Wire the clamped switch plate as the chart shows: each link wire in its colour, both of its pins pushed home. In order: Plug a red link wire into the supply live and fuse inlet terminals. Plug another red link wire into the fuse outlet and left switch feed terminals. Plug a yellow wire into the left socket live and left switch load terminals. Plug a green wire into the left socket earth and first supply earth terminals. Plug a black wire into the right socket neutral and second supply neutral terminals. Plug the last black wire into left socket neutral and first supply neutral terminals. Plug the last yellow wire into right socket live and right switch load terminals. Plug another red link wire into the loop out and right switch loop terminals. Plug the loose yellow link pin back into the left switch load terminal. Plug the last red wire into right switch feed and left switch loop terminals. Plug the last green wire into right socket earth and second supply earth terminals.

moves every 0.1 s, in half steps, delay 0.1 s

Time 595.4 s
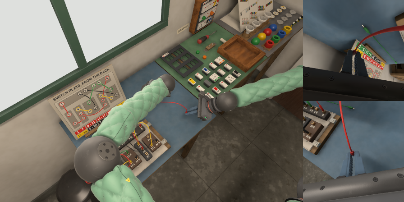C559 R546730371432573510515500599008e703662391 L483728390443581509485501401008e465631279

R469416432500498494500e447448517 L484408401496466472500
R465414431500496494500e436444516 L480410395499466470500
R462416428e433442515 L478418395501466469500
R459420429499498498500e429444514 L475422392502466467500
R459426429501498498500e424440510 L473428389504466466500
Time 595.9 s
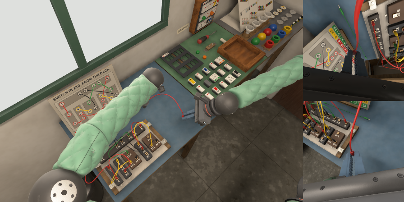C559 R537710354435576508513500599008e688647394 L479706365465594496514501401008e449622254

R460434427501498498500e420440507 L474436385507466462500
R458440426e417442504 L474446385510466461500
R455452430e413452505 L476460388512468460500
R452466433e407456503 L477474390515468457500
R450486439499502502500 L480496395520470456500e443564353
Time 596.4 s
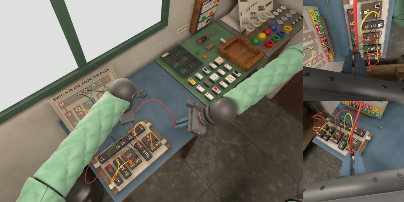C559 R525696337436576508512500599008e667631395 L473694337499600500541501409008e432626217

R445504441501502504500 L481514398522472455500e447578344
R439530448500502506500 L486540404524474455500e456594349
R436550457500502506500 L488564415526478456500e465610353
R434576469500502506500 L493586429529478459500e478612366
R436592478501502504500 L496598444528480463500
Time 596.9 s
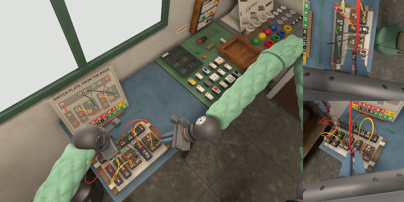C559 R509706325433574509514500599008e639632397 L468706314534591526561500420008e422649177

R445606487501502504500e400586518 L502606461527482466500
R457604495500504506500e421590513 L503602476526486470500
R473596500500502506500e446586513 L504590487522488475500
R485582502501502504500e460576509 L503576490518490482500
R495546503 L503542497511496491500
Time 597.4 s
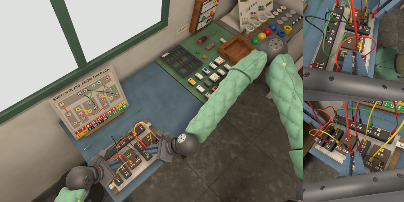C559 R498731323430571511516500599008e622652401 L468731308549572548570500429008e423670158

hold
L504498499500500500500
hold
hold
hold
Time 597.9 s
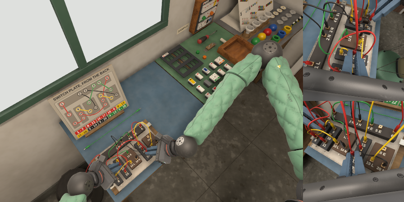C559 R498734323430571511516500599008e621654401 L468734307550571550570500429008e423672157

hold
R504498501 L503498503
R505498504 L505498504
L505498504
hold
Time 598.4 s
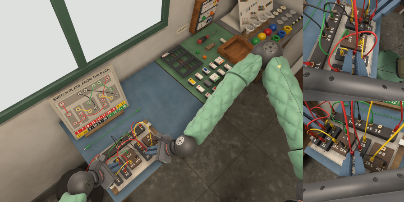C559 R498734324430571511516500599008e621654401 L469734308550571550570500429008e422672158

hold
hold
R502502499 L502502499
R502510499 L502510499
R502514499 L502514499
R502512501 L502512501
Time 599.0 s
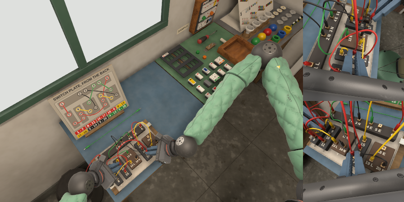C559 R498736324430571511516500599008e621656401 L468736308550571550570500429008e422673158

R502510501 L502508501
R502508499 L504508499
R502508499 L504508499
R502508499e492506500 L502508499
L502506501
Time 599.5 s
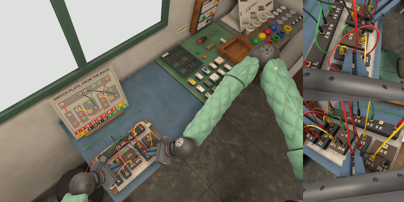C559 R498739324430571511516500599008e620659402 L469739308550571550570500429008e422674158

hold
hold
L502502499
R502502499
R502506499 L502508499
R502512501 L502514499
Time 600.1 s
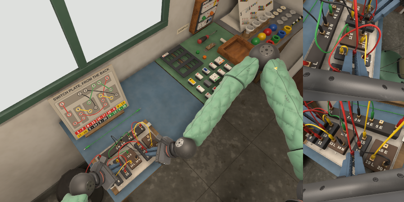C559 R498739324430571512516500599008e620659402 L468739308550570550570500429008e422674158

R502514501 L502516501
R502514501 L504518501
R500514500 L504520501
R500512500 L504522501
R500512500 L504516501
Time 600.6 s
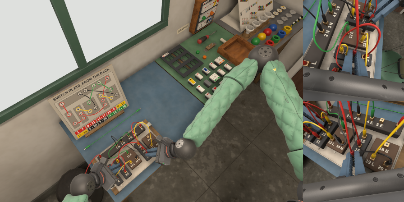C559 R498741324430570512516500599008e620662402 L468741308551570550570500429008e422675158

R500514500 L504516501
L504518501
R502514501
R502512499 L502516499
R504508499 L501512498
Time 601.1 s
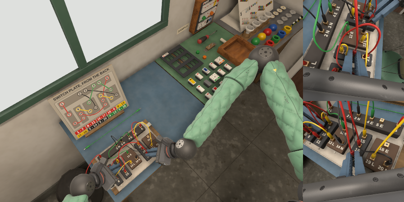C559 R498741324429569512516500599008e620662402 L468741308551569551570500429008e422675158

R502502499e492490498 L502506499
R502496499e491488495 L502500499
Re494490498
hold
hold
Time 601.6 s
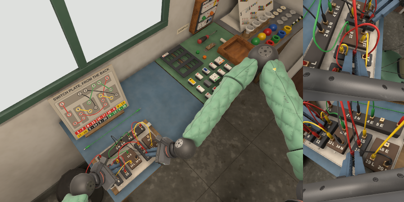C559 R498741324431571511516500599008e620660402 L468741308551570550570500429008e422675158

hold
L504496499500500500500
hold
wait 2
R502496499499500502510 L504496499500500500510
hold
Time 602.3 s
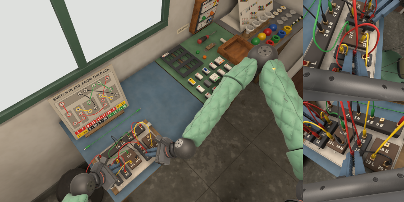C559 R498741324431571511516500599008e620660402 L468741308551570550570500429008e422675158

hold
hold
R506494500 L499494498
R513484500 L494486494499500502500
R524470497 L486472485
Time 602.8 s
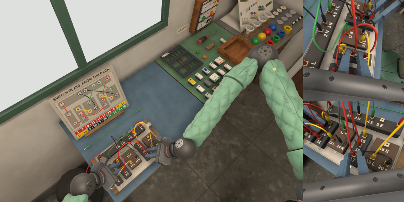C559 R498740323430571511516500599018e621660402 L468740307551570550570500429017e422675157

R537454495e531470501 L479456475
R549442492e542458500 L471440466
R555430490e551450499 L464428460
R555422498501494498500e566444495 L461420463498498501503
R545414516500482492500e586422487 L461412476491494508500
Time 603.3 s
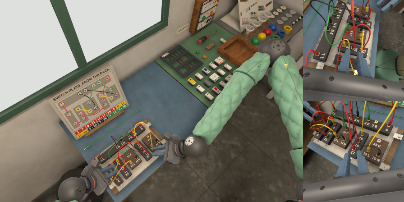C559 R509727322430571511516500599018e633648401 L461727300550571550570500429018e426671146

R533410537500470487500e603410479 L461408490485490514500
R523412553500464487500e602412473 L456412506480488519500
R515420561499460489500 L450420518475488522500
R502442568501462490500 L447438530472488523500
R491462570502462488500 L445456536470488524500e486440588
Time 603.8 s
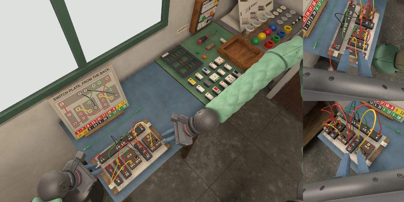C559 R515706333436577492488500599018e658630396 L449705300535584541577500436021e425660153

R478480577504462480500 L440474546466490527500e487434611
R469494587507464477500 L437486556461494530500
R460514590511468472500 L439512563461500532500
R455528593513472471500 L444532567462506530500
R445538590516474467500e386506505 L451558564463512531500e502472651
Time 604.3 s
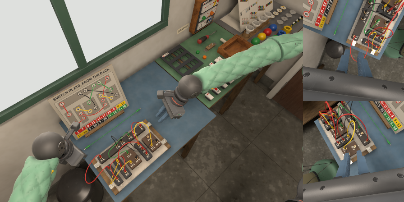C559 R507705355457588480458500591018e649632397 L432703313511598514580500440021e423645183

R442548587519480466500e373498497 L461578559468518530500e507486647
R440552580523486467500e361498489 L472594552470524529500e508502636
R439558575523490467500e359506484 L477606547473526527500e510518631
R442560566522492469500e360512478 L483606541478526525500e510528616
R444560558521494471500e363518475 L488604538482526524500e513534607
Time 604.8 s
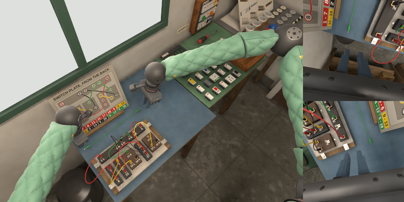C559 R492718377488599491445501584018e618631394 L423725328487598487568499427021e425644213

R454552547520496477500e384520475 L493590529485524521500
R464540535516496482500 L499572523489520515500
R481524521 L503544511495512511500
R493508508505500497500
hold
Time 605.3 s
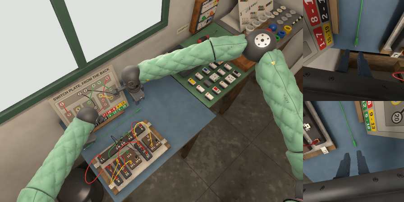C559 R482729386504600502442501582018e601633390 L421744334471594480556500417021e427649225

hold
hold
hold
R502500501
L500498500
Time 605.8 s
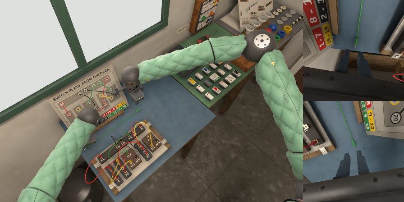C559 R482729386504600503443500582018e601633390 L421744334471594481556500417021e427649225

R502498499
hold
hold
hold
L504508499489500515500
L505520497478500531500
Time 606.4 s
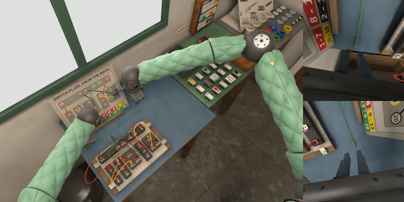C559 R482729386504600503443500582018e601633390 L421744334470593480556500417021e427649227

L508528500473498540500
L508530500473498540500
L509528499477498535500
L505522497484500524500
L503512497492500512500
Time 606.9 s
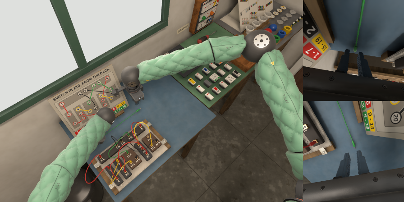C559 R482730387504600503443500582018e601633390 L422752334444573461557500418021e435649246

L501508496
hold
L501502498500500500480
hold
hold
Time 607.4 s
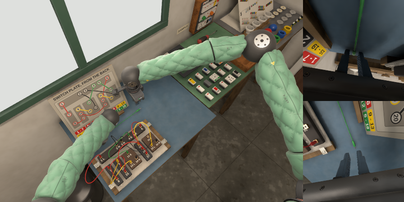C559 R482729386504600503443500582018e601633390 L422753333441570460557500418021e435649248

hold
hold
hold
L501500498
L501490498
L501476496504500495500
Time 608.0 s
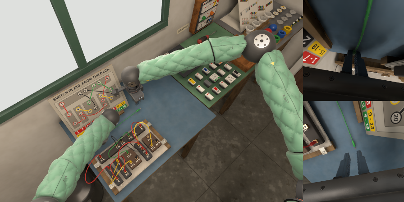C559 R482730387504600503443500582018e601633390 L422753333441570459557500418008e435649248

R501500496502498499500 L504466495510498486500
R500502494504496495500 L504462493518498474500e479496452
R495508490504496493500 L507468490526498462500
R493512489507494492500 L505472489534496452500
R493516489507492492500 L505482489539492447500
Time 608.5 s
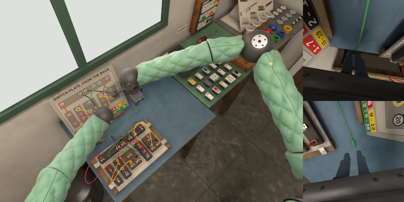C559 R481731386507600505441500581018e596633388 L423746332458586470558500418008e429647230

R491516489507492490500 L507486492542490446500
R491520489509492490500 L511490491544486446500
R491520489509492490500 L511492491544480446500e472564406
R493520489509490490500 L511494491545476449500e478564408
R493520489510490488500 L511494493548470454500
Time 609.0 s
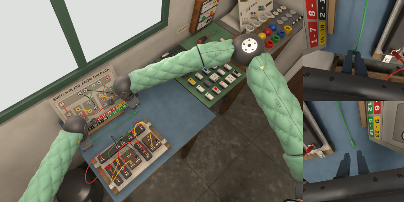C559 R478737383515598513435500576018e587634384 L425744330504600503568500426008e421660202

R493520488510490488500 L512498493548466458500
R493518489509492490500 L510500495547464462500
R494516492509494492500 L511502497545462468500
R495514494508494494500 L509506499546460472500
R496510493506494495500 L509512499540464479500e504546439
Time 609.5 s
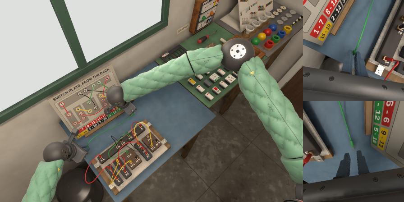C559 R476742380523595522430500571018e578635380 L427744329527584547587500451008e419675176

R499506496503496497500 L507514498532470485500
R501504498503498497500 L506510500519482493500
hold
hold
hold
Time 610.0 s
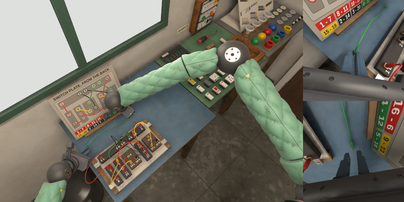C559 R475744380525593526428500569018e575636378 L427747329523571567594500467008e420678168

hold
hold
R504494499 L504494499
R505494497
R504494499
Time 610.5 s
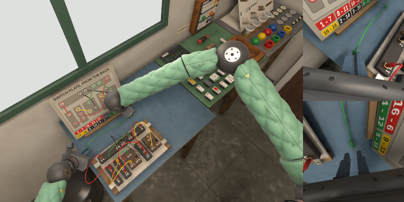C559 R475744379525593526428500569018e576635378 L427746328523571567594500467008e420678168

L504496499
hold
hold
R504508499514502488500
R506520502527504475500e429542466
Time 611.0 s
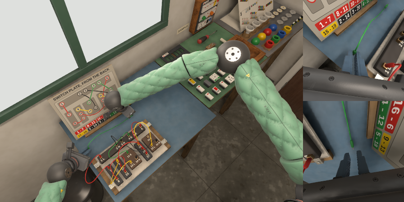C559 R475743380525593526428500569018e574635377 L428746328523571567594500467008e420678168

R504530499533506466500e408556453
R508534502533508466500e409558449
R506528500527506473500e418546448
R506522500520504481500 L504494499500500500500
R506512502511502491500
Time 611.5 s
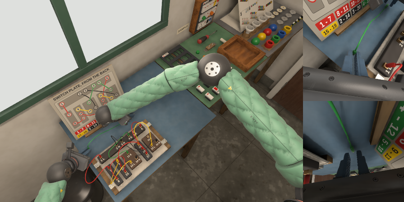C559 R476752380549574546432500573018e556644367 L427747329524571567594500467008e420678168

R504506501
R504502499
R502500499500500500483
hold
hold
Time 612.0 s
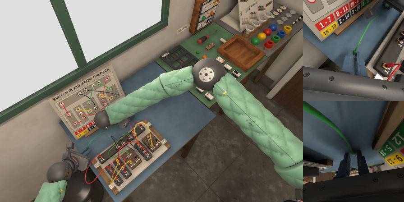C559 R476753380552571548432500573018e555645366 L428746328524571567594500467008e420678168

hold
hold
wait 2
R502486499
R504474501498498501500 L504492501
R505460506492490506500 L506470508502494501500
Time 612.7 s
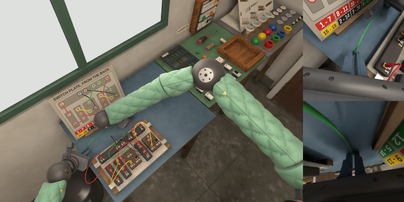C559 R476752380552571548432500573007e556643366 L427746328524571567594500467008e420678168

R507454512485480514500 L507440517502488499500
R509448517477472522500e572478551 L513412527504482499500
R511444520469466526500e600504577 L521396534504478499500
R510442522460462528500e613518583 L531388537506474500500
R509440524454460528500 L538386534506472500500
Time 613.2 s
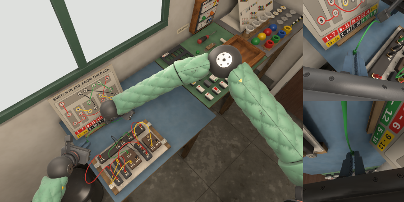C559 R477740383529586543417500556007e578637381 L430728334515568571598500480008e420668170

R506436521450462527500 L551388530506470500500
R504436514444464525500 L564394522506468500500e502452534
R501442509444468520500 L578410513506468500500e502458534
R500440506440470519500 L592420507506466500500e501468544
R499448496441476515500 L600438501504464499500e499474552
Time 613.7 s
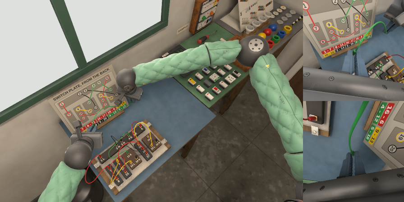C559 R478725387501600503404500527007e603645394 L445702340494564576600501507008e421656176

R497448489440480513500 L608452496504460499500e500474569
R495458475443482510500 L612468497502458499500e501476592
R494464465447486509500 L616484498502456501500e505474619
R494474452452490506500 L615504502500454500500e514472646
R497482441457492504500 L611524505498452499500e522478666
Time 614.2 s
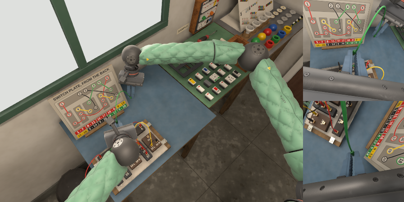C559 R477714382494589455401499511007e607659398 L473694340467562571591500542008e423648200

R500494431466494502500 L600548510495450496500e532494677
R503508423472494502500 L588568512495450496500e540512677
R506524418480496502500 L571584513493452496500e545532667
R512538420485498502500 L555594513494454494500e542552643
R517554426489500501500 L537600509494456492500e536570616
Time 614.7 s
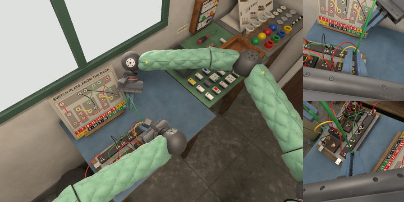C559 R477716364496575434400500506007e606669399 L495710343443566549565500576008e432650241

R521566439494500500500 L524598505496462493500e528578586
R519572451496498499500 L514594502496468493500e522558563
R512564468496498499500 L508574500497476495500e527514550
R506540481498500499500 L502540499499486498500e516496528
hold
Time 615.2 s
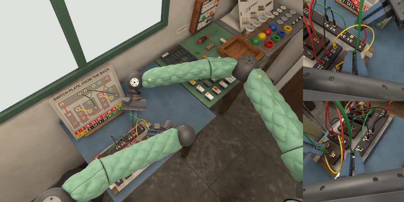C559 R481733352497571429400500505007e608679400 L500733345435570529540500592008e439659258

hold
L501498496
L501498498
hold
R499498498 L499498498
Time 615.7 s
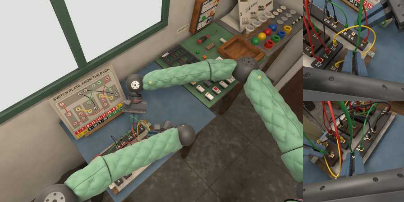C559 R481734352496571429400500506007e609678400 L500734345435571528540500592008e439659258

R497498497 L497498497
hold
hold
hold
R501504498 L501504496
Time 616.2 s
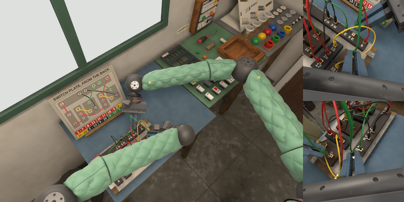C559 R480734352496571429400500506007e608678400 L499734345435571528540500592008e439659257

R501510496 L501512496
R499514496 L501514496
R499512498 L501512498
R501510498 L501510498
R501508498 L501510498
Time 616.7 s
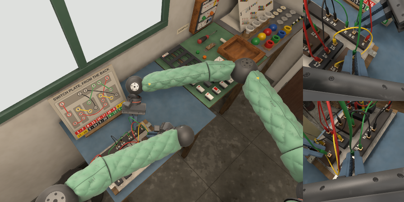C559 R480737352496571429400500506007e608680400 L499737345435571528540500592008e439661258

R501508498 L501508498
R501508498 L501508498
R501506498 L501506496
hold
hold
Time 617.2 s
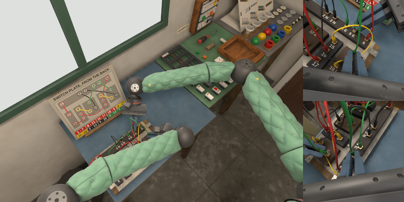C559 R480739352496571429400500506007e608682400 L499739345434570528540500592008e439662258

hold
R501508496 L499508498
R501512496 L499514498
R501516496 L499518498
R499518496 L499520498
R499518496 L499520498
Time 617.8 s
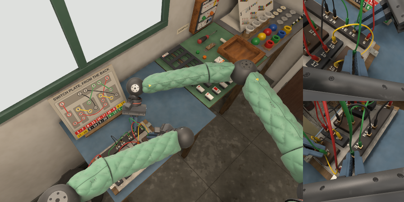C559 R480740352496570429400500506007e607683400 L499740345434569529540500592008e439663259

R500518494 L498522499e501514502
R500516494 L498520499
R500516494
hold
R501516496 L501516498
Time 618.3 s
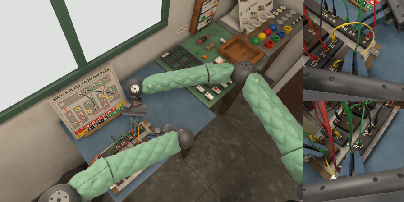C559 R480741352496570429400500505007e607684400 L499741345434569529540500592008e439663259

R501514498
R501512498 L501512496
R501504498 L501506496
R501500496 L501500498
R501498496
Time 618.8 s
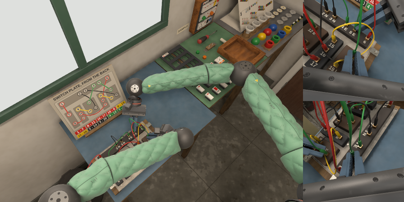C559 R480741352496570429400500505007e607684400 L499741345434570528540500592008e439663259

hold
hold
R501496496500500500500 L501496496
hold
hold
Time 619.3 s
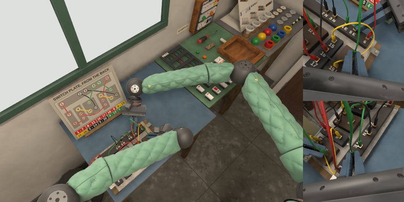C559 R480741352496570429400500505007e608683400 L499741345435571528540500592008e439663258

hold
R503496497500500500510 L501496496499500502510
hold
hold
hold
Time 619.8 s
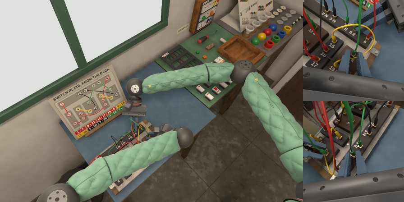C559 R481741352496570429400500506017e608683400 L499741344435570528540501592017e439663258

R499494502 L503494497
R497486510502500501500 L510486495501498498500
R499472518 L519474491
R503456532 L534456485e513462512
R504442543 L544442480e524424518
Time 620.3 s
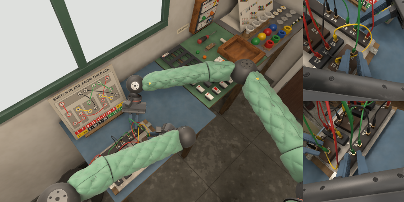C559 R480736356496571429400500506017e609681400 L503736343435571528539500592018e440659260

R506430550 L551428476e538390520
R505422552 L548422473e533402510
R505424544504500499500 L534412471497500495500e513428485
R506430535509500499500 L512412462497500491500e486458456
R511432526511500497500 L493410448496500486500e471466430
